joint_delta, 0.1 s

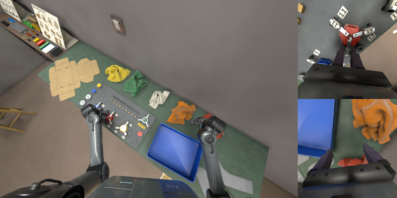R joints -19 15 -2 125 43 -110 56, 299 -330 144, 0 0 -100, 100 0 0, 94. L joints -8 -1 18 101 24 -94 47, 350 391 47, 0 0 -100, -100 1 0, 23. Torso joints 561. Base. Camera 216 3 868, 36 2 -93, 7 -100 0

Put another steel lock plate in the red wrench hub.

R501500499499500500501500 L515522508516498460497536 B500500500
